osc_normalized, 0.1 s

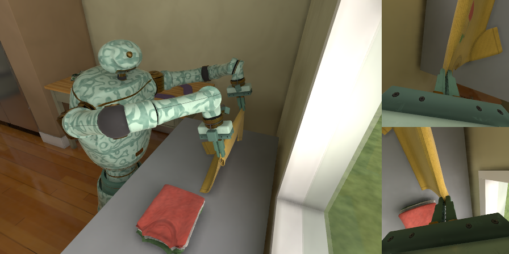R 613 -59 220, 27 2 -96, 96 8 27, 4. L 578 330 218, 28 2 -96, -96 -7 -28, 4. Base. Camera 799 -646 710, -40 75 -53, 88 47 0

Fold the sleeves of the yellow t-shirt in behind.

[0.015, 0.002, 0.063, 0.008, -0.037, 0.000, 0.94, 0.014, 0.004, 0.067, 0.007, -0.037, 0.000, 1.00, 0.000, 0.000, 0.000]
